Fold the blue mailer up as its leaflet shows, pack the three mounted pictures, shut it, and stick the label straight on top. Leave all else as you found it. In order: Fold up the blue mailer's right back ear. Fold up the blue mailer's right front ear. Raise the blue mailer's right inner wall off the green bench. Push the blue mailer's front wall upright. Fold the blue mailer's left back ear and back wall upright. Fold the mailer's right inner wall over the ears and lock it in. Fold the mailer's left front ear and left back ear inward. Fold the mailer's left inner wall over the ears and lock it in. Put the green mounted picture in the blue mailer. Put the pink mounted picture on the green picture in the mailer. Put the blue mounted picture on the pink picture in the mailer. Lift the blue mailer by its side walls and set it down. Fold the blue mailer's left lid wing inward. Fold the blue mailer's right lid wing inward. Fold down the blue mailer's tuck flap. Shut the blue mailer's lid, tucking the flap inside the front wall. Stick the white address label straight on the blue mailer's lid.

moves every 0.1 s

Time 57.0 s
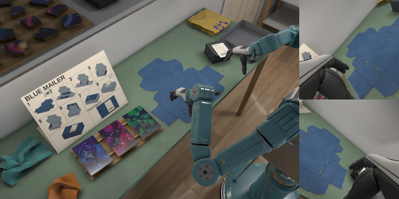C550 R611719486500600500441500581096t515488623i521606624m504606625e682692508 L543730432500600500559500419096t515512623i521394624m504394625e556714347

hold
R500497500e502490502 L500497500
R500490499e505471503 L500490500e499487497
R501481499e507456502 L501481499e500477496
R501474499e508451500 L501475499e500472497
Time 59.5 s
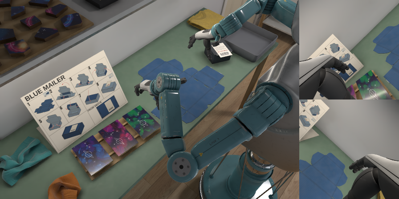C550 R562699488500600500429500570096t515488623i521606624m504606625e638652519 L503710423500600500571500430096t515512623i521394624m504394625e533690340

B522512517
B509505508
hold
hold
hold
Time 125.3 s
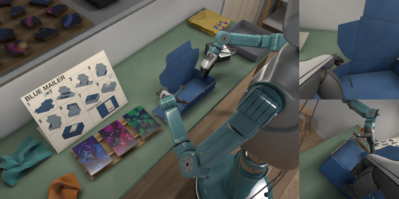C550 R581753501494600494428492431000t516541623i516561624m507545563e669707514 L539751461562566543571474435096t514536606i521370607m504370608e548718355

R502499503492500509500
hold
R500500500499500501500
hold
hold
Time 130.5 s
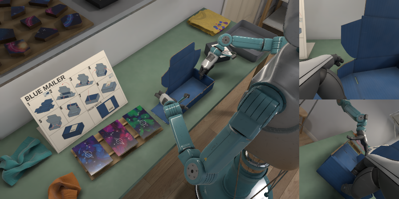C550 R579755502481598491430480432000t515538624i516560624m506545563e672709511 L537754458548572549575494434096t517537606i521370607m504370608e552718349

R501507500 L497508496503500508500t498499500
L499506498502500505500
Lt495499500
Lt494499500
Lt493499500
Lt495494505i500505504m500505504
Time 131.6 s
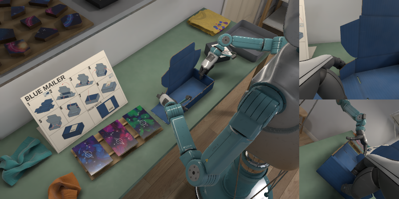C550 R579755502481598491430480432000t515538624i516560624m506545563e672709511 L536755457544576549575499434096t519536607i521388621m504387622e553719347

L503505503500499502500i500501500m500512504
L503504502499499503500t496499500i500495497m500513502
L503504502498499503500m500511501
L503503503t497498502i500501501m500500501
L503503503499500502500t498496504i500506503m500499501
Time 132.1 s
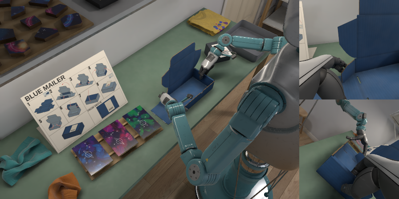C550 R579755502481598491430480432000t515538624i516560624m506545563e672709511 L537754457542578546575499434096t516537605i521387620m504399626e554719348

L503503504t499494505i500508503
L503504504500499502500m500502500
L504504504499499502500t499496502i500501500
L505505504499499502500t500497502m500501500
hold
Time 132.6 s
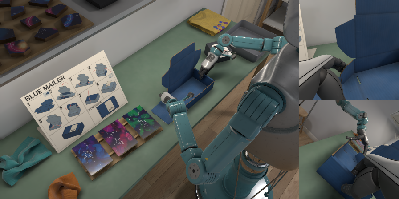C550 R579755502481598491430480432000t515538624i516560624m506545563e672709511 L537754458540580544575500434096t514536606i521392622m504400626e554720350

L505505504500499501500t502496503
L506505505499499502500m500499499
R501507500 L506506506t501495504i500501501m500500499
L506506506500498502500t502494504i500502501m500501500
L507506505500498502500t502494505
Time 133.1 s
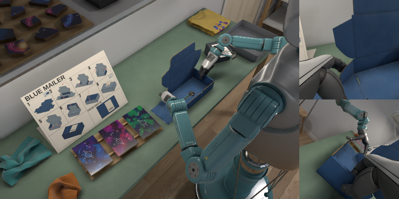C550 R579755502481598491430480432000t515538624i516560624m506545563e672709511 L537754459539582542574499433096t512537606i521393623m504399625e554720351

L507507506500498502500t503493505
L507507506500498502500t503495504
L507507506
L508507506500498502500t503495504i501502501m500501500
hold
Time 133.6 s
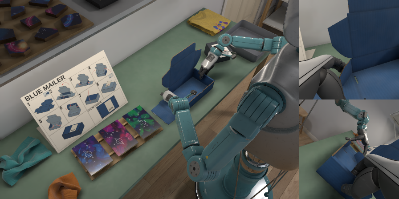C550 R579755502481598491430480432000t515538624i516560624m506545563e672709511 L539755460537584541575499434096t514534609i520392622m504400626e555721353

L504504504500499502500
L503502504t500498501i501504502
Ri500498500 L505503506498500502500m500501500
L509504510496500503500i501505502
L512504513495500503500
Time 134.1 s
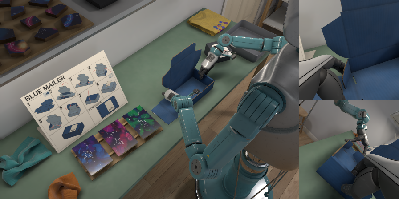C550 R579755502481598491430480432000t515538624i516560624m506545563e672709511 L541756462532587538576501435096t513532610i519393623m504401626e557723356

Rt501506498 L513504515495500504500
L513505515495501504500t503496503m500502500
Rt500507498 L515505515495501503500
L515505516495501502500
R499507496m500500502 L515503516496501502500
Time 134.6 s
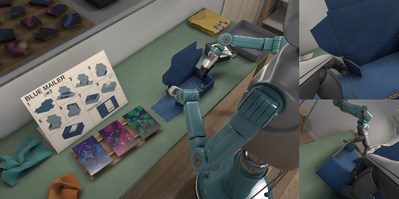C550 R580756503482598492429481432004t513533625i516558624m506544563e672709511 L545757467526592530575500434096t505532609i519397624m504403626e560726364

L516504516496500502500
L514504515497499502500t511493506i502502501m500502500
Li501501501
L507503508t515492507i501501501m500502500
Lt515494505i501503501m500504500
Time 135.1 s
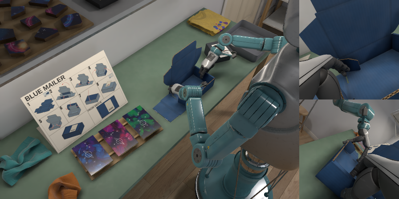C550 R580756504482598492429482432008t510529625i516558624m506544563e672709511 L547757469525593526574500432096t500525613i520400626m504405626e561726368

R500501501500500500500 L499500501500500500500
L499501501
R498501499
hold
hold
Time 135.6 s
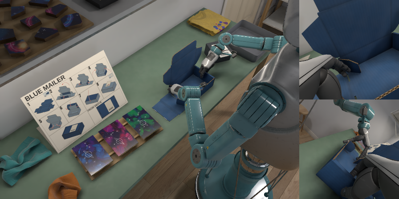C550 R580756505482598493429483432005t511531625i516558624m506545563e673709512 L547757469525593526573499431096t506524615i521403627m504408626e560726367

Lt509496502
R499502496 L504501505
R497504491498499500500 L509502510499496501500
R496506486497498501500 L513502515499495501500t509496503i500501500m500502500
R496506486 L514502512500495501500
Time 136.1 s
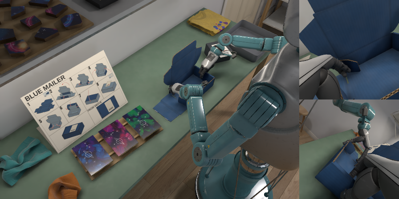C550 R580756503481598492429481432011t508525626i516558624m506544564e672709511 L548757470523594525574500433096t496522614i521405627m504409626e562727370

L514502507
L513503504
R498506491497499500500 L510503502t519497504
L502503501502497499500
L492502499503497498500
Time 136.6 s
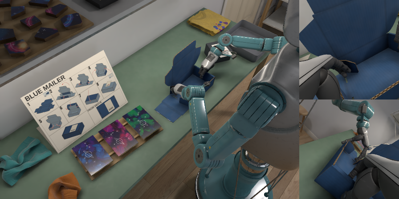C550 R580756503482598492429481432013t506523626i516558624m506544564e672709511 L550757469524593526574499433096t502520616i521406627m504410626e563727368

L485501493504496497500
L482499488505497496500
L481497484506498495500
L479495482506498495500
L477491478506498495500
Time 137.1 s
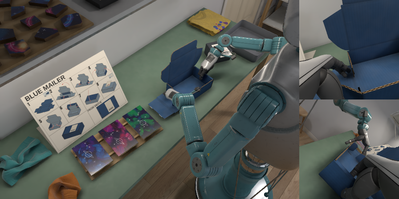C550 R579756502481598491430480431007t509530625i516558624m506546562e672710511 L540755461531588536576500435096t515519618i521405627m504410626e558724358

L476487476506499495500
L480488480505500496500t501505498i500499498m500505500
L490494490503500498500t500499502i500504499
Lt500497503i500506499
Li500509500
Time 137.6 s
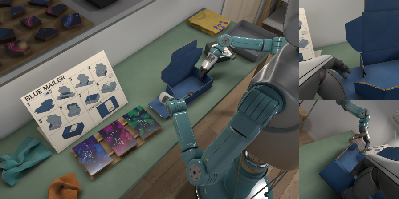C550 R579756502481598491430480431007t509530625i516558624m506546562e672710511 L534751455535584541576500435090t515518621i521410626m504415626e554720348

R500500500500500500500 Lt500496502i500502500
Lt500492503i500503500
L500500500t500488503i500502499
Lt500488502
Lt500490501i500502500
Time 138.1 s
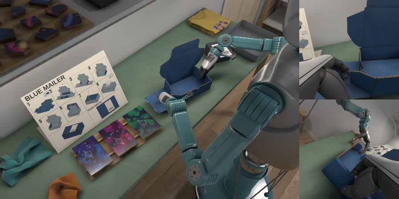C550 R579756502481598492430481431002t513535625i516558624m506545563e672710511 L534751455535584541576500435074t515504624i521415625m504415626e554720349

Lt500489500
R500502500 L499500499t500493500
R501504501 L492497493501501499500t500497501i500503500m500502500
R502506501499500499500 L483493486503502497500t500498500i501500500m500501500
R502506501 L485494488t500496500i500499500
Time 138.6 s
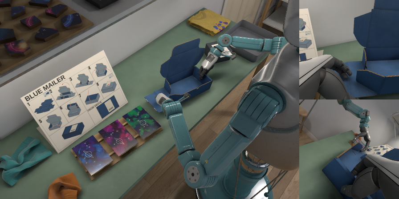C550 R579756502481598491430480432001t513536624i516558624m506545562e672710511 L529749451537582543575500434064t515495625i521417626m504416626e551717345

R502506501 L493498495t500498500
L499500500501500500500t500496500
Li500502500m500501500
Lt500494500i500505500m500502500
Lt500494500
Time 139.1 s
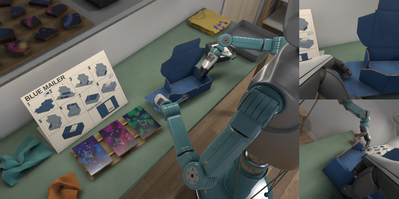C550 R579756502481598491430480431001t514536624i516559624m506545562e672710511 L529749450538582543575501434056t515489625i521419626m504417626e550715344

Rt502508498 Lt500501500i500498500m500499500
hold
L500501501t500503500
hold
hold
L500497501499507500500t500499500i500501500m500502500
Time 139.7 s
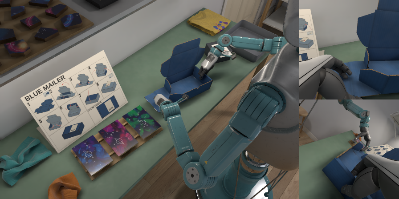C550 R579756502481598491430480431001t514536625i516559624m506545562e672710511 L529749450538582543575500434059t515491625i521416626m504416626e550716344

L501493502498513501500t500494500i500507500m500508500
L501491503498515502500t500489500i500511500m500512500
L502492503499513501500t500489500i500511500m500507500
L504494503499508501500t500496500i500506500m500506500
L507497503499503501500t500497500i500503500
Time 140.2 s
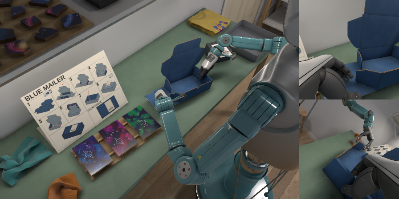C550 R579756502481598491430480431001t514536625i516559624m506545562e672710511 L530745451544584532559500419038t515480625i521428626m504427626e542710346

L509498504499500502500t500498499i500503499m500502499
L509499505498500502500t500493499i500505499m500503499
L510500507498500502500t500499500i500501500m500501500
L511501509498500502500t500500501i500498500m500499500
L513503509498500503500t500501500m500499500
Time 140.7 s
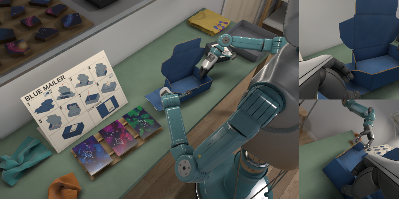C550 R579756502481598491430480432001t514536625i516559624m506545562e672710511 L536745454541586530559500419032t515477625i521431625m504430625e543713349

L512503510498500503500i500498500m500499500
L512503510498500503500
L510503509497500503500
L510503509498500503500
L510503509498500503500i501500501
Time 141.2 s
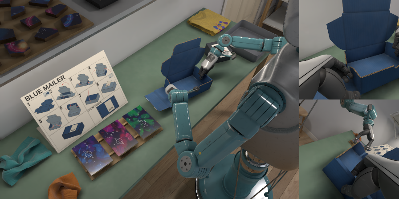C550 R579756502481598491430480432001t514536625i516559624m506545562e672710511 L541747458535590526559500419033t515477624i521429625m504429625e546717354

L511504509498500502500
L511504509498500502500
L510504508497500503500
L510504509497500503500
L510504509498500503500
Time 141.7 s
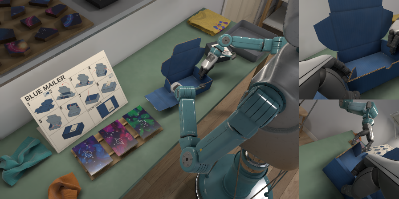C550 R579756502481598491430480432001t514536625i516559624m506545562e672710511 L547748463531593522559500419033t515477624i522429626m504429625e549720361

L510504508498501503500
L506502505i500500499
Li499500499
Rt502507498
hold
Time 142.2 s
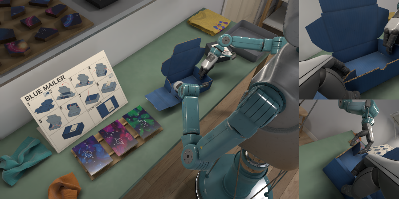C550 R579756502481598491430480432001t514536625i516559624m506545562e672710511 L550749465528594521558500419033t515477624i521429625m504429625e550721363

hold
L501501501t500498500i500499500m500502500
L503501501499500501500t500492500m500508500
L504502501t500499500i500501500m499500500
L503501501t500497499i500504499m500499499
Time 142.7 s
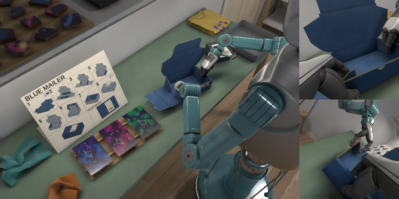C550 R579756502481598491430480432001t514536625i516559624m506545562e672710511 L551750465527594520559500419028t515473624i521428625m504432625e551721364

L503501501t500498499
L503501501500500501500t501496499i500504500
L503501501499500501500
L503501501t500498500m500502500
L503501500499500501500t500501501m500501501
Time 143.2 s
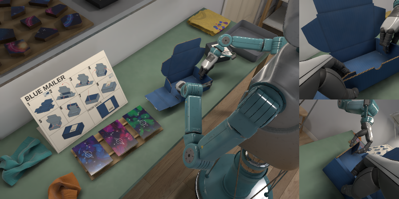C550 R579756502481598491430480432001t514536625i516559624m506545562e672710511 L552750465526595519559500419022t516470623i520432625m504432624e552722365

L504501500m500501501
Lt500501500m500501500
Lt500498500i501502500m500502500
Lt500497499
Lt500497499i500503499
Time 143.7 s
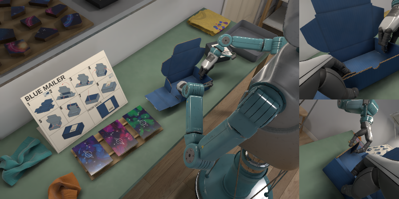C550 R579756502481598491430480432001t514536625i516559624m506545562e672710511 L553750465526595519559500419020t516469623i521434625m504434625e553722365

Lt500497499m500501499
R500500500500500500500
Lt500498500i500502500m500502500
Rt502508498i501498499 Lt500498500i500502500
hold
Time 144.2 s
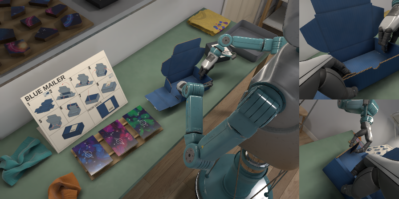C550 R579756502481598492430480431000t514537624i516559624m506545563e672710511 L553750465526595519559500419016t516466623i521436625m504436625e553722365

Lt500497500i500503500m500501500
Lt500499500i500502500
R500502500 Lt500501500i500501500
R500504500499500499500 L500500500t501500500i500501500m500501500
R500506500 L500499499
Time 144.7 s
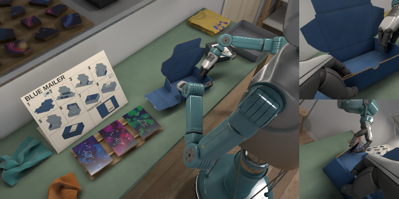C550 R579756502481598491430480432000t514537625i517559624m506545562e672710511 L553750465526595519559500419015t516466623i521436625m504437625e553722365

hold
Lt499500500
Ri500498500 Lt500499500
Li500502499m500501500
Lt500498500i500503499
Lt500499500i500502500
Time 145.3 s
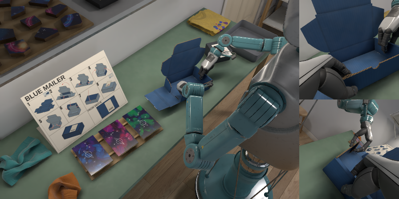C550 R579756502481598491430480432000t514537625i516559624m506545562e672710511 L553750465526595519559500419012t516465623i521438625m504438625e553722365

R500500500500500500500
hold
R499501500i500497499 Lm500501500
hold
Li500502499
hold
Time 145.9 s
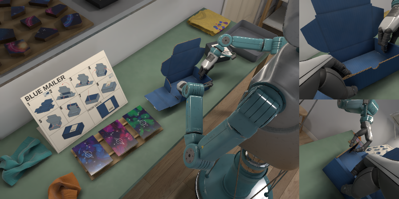C550 R579756502481598492430480432000t514537625i516559624m506545563e672710511 L553750465526595519559500419012t516465623i521438625m504439625e553722365

R501504500499500499500 Li500501500
R501506500t501507498 L500501501
hold
hold
hold
L498500500
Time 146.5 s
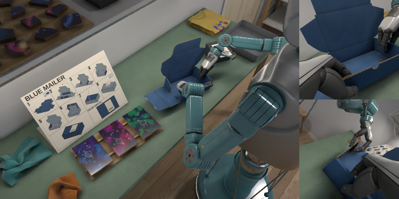C550 R579756502481598491430480432000t514537625i516559624m506545562e672710511 L553750465526595519559500419011t516465623i521438625m504439625e553722365

L497500500
L496500501t500501500i500499500m500499500
L495500501501500499500t500502500i500498500m500498500
L495500500t499502500i500497500m500497500
L495500499t499502500i500497500m500496500
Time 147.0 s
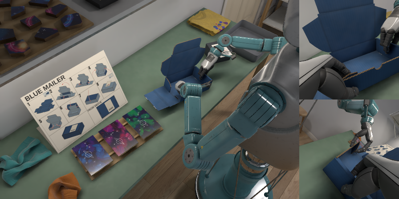C550 R579756502481598491430480432000t514537625i516559624m506545562e672710511 L551750465527594520558500419018t516468624i521435625m504437625e552722364

L494499499501500498500t499509500i500491500m500491500
L494499498t499514500i500488500m500490501
L494499498501500498500i500489499
L494499497501500498500t500505500i500496499
L489498492503500496500i500501500
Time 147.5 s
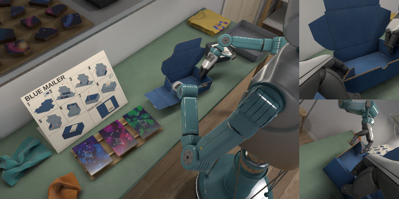C550 R579756502481598491430480432000t514537625i516559624m506545562e672710511 L548749463530593522559500419042t515481624i521423625m504426626e550721362

L483496488504500495500
R501505500 L480495486505500494500
L478493486505500493500
L475491487505500493500i500501500
L472488489504500494500
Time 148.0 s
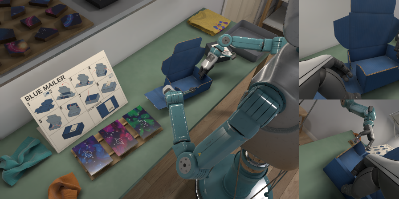C550 R579756502481598491430480432000t514537625i516559624m506545562e672710511 L537745456541586529558500419040t515481624i521425625m504426626e544715352

L471486493504500495500
L471484498504500495500
L470483505503500496500
L472483509502500497500
L483489507
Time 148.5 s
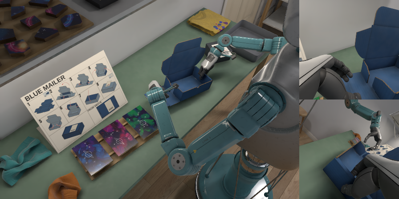C550 R579756502481598491430480432000t514537625i516559624m506545562e672710511 L522736458547581534558500419040t515481624i521425625m504426626e537709353

L494496503
hold
Rt501507498
L501501501t500503500i500497500m500496499
L504503505498498502500t500509500i500491500m500491499
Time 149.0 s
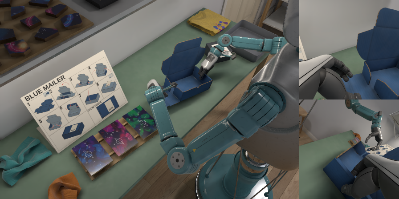C550 R579756502481598491430480432000t514537625i516559624m506545562e672710511 L522736458546582534559500419043t515482624i521424625m504424625e536708354

L507505509497497505500t500509500i500491500m500490500
L508506511496497506500
L508507511496497506500
L508507512496497506500
L509507511496497506500
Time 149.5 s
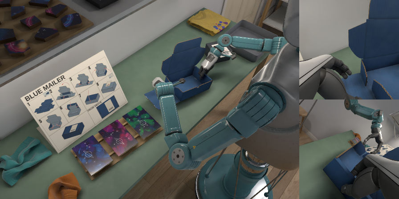C550 R579756502481598491430480432000t514537625i516559624m506545562e672710511 L526739464535589530563501422059t515490624i521416625m504416625e538712360

L511507511496498506500
L512508511496499505500
L512508511496500504500
L512508511496500504500
L513508511497500505500
